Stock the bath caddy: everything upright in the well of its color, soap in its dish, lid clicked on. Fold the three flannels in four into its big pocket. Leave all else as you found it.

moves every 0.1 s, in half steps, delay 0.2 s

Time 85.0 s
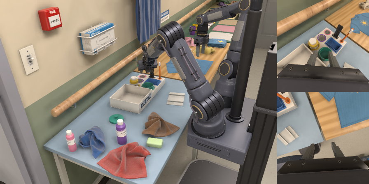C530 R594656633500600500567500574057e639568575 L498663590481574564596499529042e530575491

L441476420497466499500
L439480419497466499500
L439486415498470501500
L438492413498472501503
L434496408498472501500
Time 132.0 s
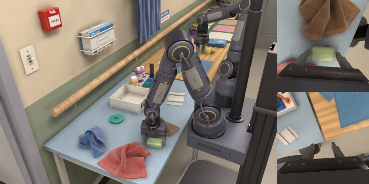C530 R594656633500600500567500574057e639568575 L509705476504598517597500476090e530574452

hold
L502500499501500502495
hold
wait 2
L499498498500500500495
hold
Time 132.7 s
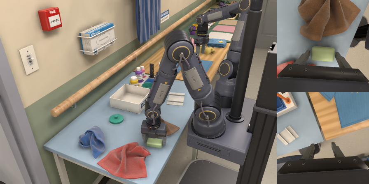C530 R594656633500600500567500574057e639568575 L509705476504598517597501476085e530574452

L502500499500500500495
L502500499
L502500499500500500495
hold
L502500499500500500495
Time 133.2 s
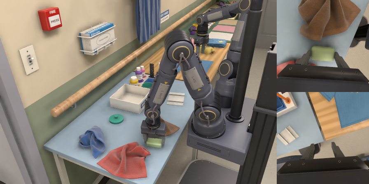C530 R594656633500600500567500574057e639568575 L509705476504598517597500476076e530574452

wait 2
L502496499
L502490499
L502482499
L500476500
L500466504
L501456508
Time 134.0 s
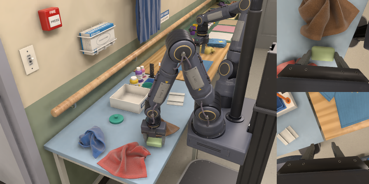C530 R594656633500600500567500574057e639568575 L509703476504598517597500476075e534573451

L502448516
L501444523
L499446535
L499450546
L502462562502502499500
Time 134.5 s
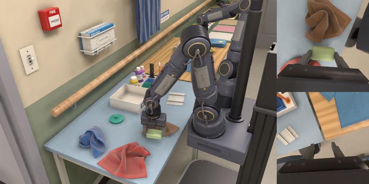C530 R594656633500600500567500574057e639568575 L509691480504599517597501476075e548569447

L499474576502504499500
L497486588
L497494594500504500500
L498496600500506500500
L498498600e456504561
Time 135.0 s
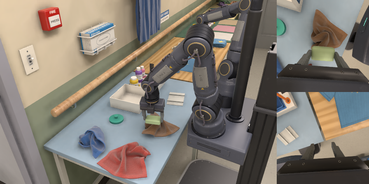C530 R594656633500600500567500574057e639568575 L509684499504598517597500474075e543569452

L498496600502504499500e461504568
L498496600502504499500e463508569
L498496600503504501500
L497498598503504501500
L497496598500506500500
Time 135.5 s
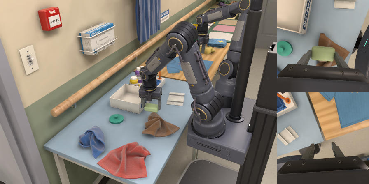C530 R594656633500600500567500574057e639568575 L508683525506598516595499470075e532571469

L497496598
L499496598502504499500
L499496598503504501500
L497496598503504501500
L498496600501504502500
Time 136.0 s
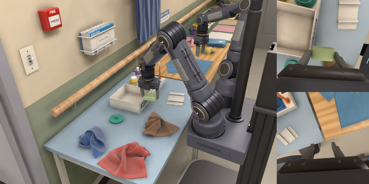C530 R594656633500600500567500574057e639568575 L507683551507598516594499466075e526576487

L498496600500504500500
L497496598500504500500
L497496598502506499500
L498496596
L502496594503504501500
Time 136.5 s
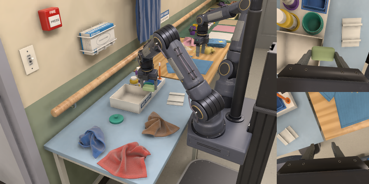C530 R594656633500600500567500574057e639568575 L506682578507599516593499462075e524585506

L505498591501504502500
L511500586501504502500
L516500582502504499500
L521500578502504499500
L522502575
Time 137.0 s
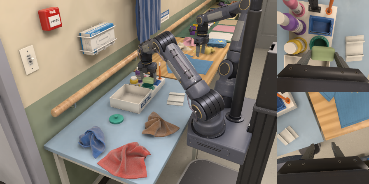C530 R594656633500600500567500574057e639568575 L508682602507599515591500459075e526598524

L522508569501502502500
L516512556501502502500
L512518540
L510522529502502499500
L505524513
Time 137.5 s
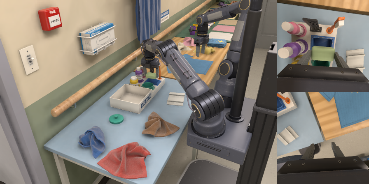C530 R595656633500600500567500574057e639568575 L513685620508599515590500456075e530613538

L502524506
L500520500
L501512497
hold
hold
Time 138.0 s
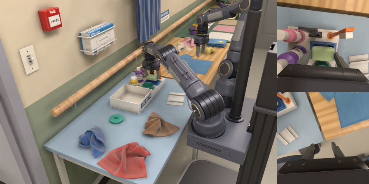C530 R594656633500600500567500574057e639568575 L514691623508598516590500456075e531617540

hold
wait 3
L500496496
hold
hold
hold
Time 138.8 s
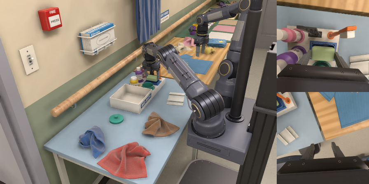C530 R594656633500600500567500574057e639568575 L514691623508598516590500456075e530617540

L501500497
L501502497
L499506498
L499508498
L500512500
L502512499
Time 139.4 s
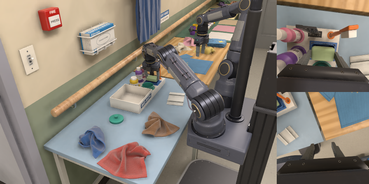C530 R594656633500600500567500574057e639568575 L514693623508598516590500456075e530618540

L501512497
L501508497
L501504497
L499500498
L501500497
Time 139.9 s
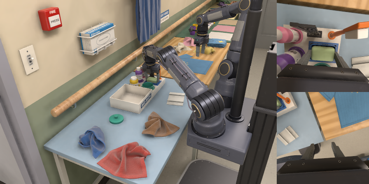C530 R594656633500600500567500574057e639568575 L514696623508598516590500456075e530619540

hold
L501500497
hold
L501500497500500500510
hold
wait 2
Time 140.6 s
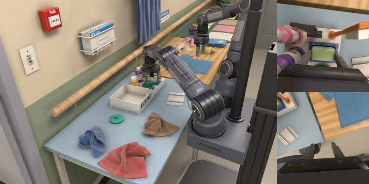C530 R594656633500600500567500574057e639568575 L514696623508598516590500456075e530619540

hold
hold
hold
hold
hold
hold
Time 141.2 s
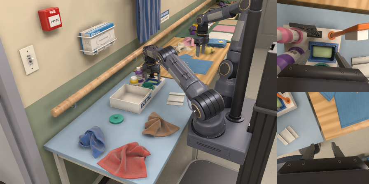C530 R595656633500600500567500574057e639568575 L514696623508598516590500456085e530619540

hold
L498494496
L498486494
L496472491
L495462489
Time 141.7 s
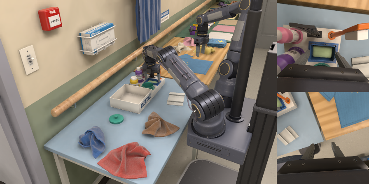C530 R594656633500600500567500574057e639568575 L514695623508598516590500456085e530619540

L493454483500498500500
L488454477500498500496
L480460463498494501500
L470470447497488499495
L461480432496484500500
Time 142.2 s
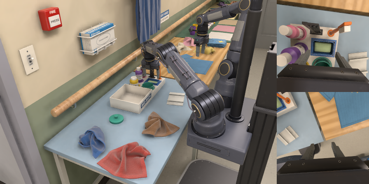C530 R595656633500600500567500574057e639568575 L511685619508598516590500457085e529610535

L454490419494482500495
L449496413494478500500
L448498411494478500495
L445498408494476500500e488460451
L448496411494478500495e490466454
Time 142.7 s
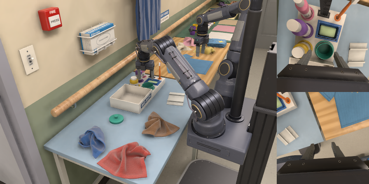C530 R594656633500600500567500574057e639568575 L500682601505599513596498472070e523598522

L448496409494478500500
L448498411494478500495
L448498409494478500500
L448498409494478502495
L449498413494478502500
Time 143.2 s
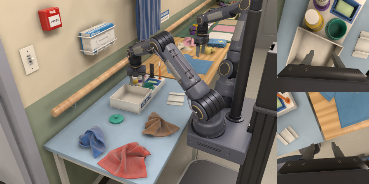C530 R594656633500600500567500574057e639568575 L486682578503600508600498492060e520590510

L448498411494478500494
L448498409494478500500
L450500408494478500500
L453506418494480500500
L456512425496484500497
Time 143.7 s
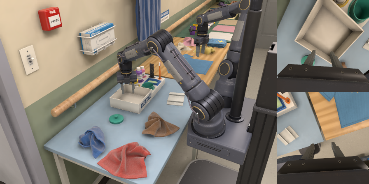C530 R594656633500600500567500574057e639568575 L472682555501600504599499512049e517586499

L461522432496490502500
L464530439498494501500
L470538447
L475538454
L480532463
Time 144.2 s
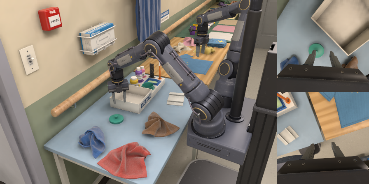C530 R594656633500600500567500574057e639568575 L462687537500600500597500523046e512588493

L485522474
L491514484
L496506491
hold
hold
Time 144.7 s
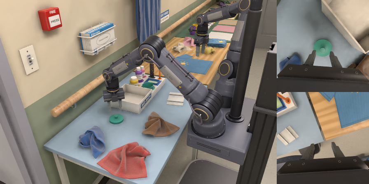C530 R594656633500600500567500574057e639568575 L457694530500600500597500523046e509590491

hold
hold
hold
L503500501
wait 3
L501502497
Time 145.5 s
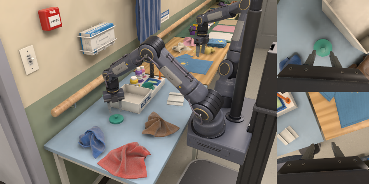C530 R594656633500600500567500574057e639568575 L457694530500600500597500523046e509590491

L501508497500500500497
L501514497
L500520500
L500526500
L502530499500500500496
L501530497
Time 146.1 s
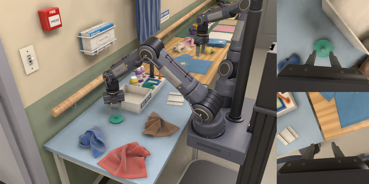C530 R594656633500600500567500574057e639568575 L457698530500600500597500523043e507592492

L501526497
L501520497501500502500
L502514499
L500506500
L500502500
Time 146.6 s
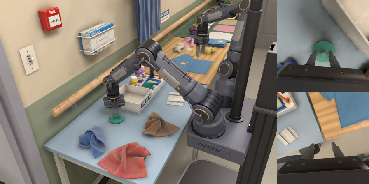C530 R594656633500600500567500574057e639568575 L457705530500600500597500523039e505595494

hold
hold
L501500497500500500493
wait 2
L502500499500500500493
hold
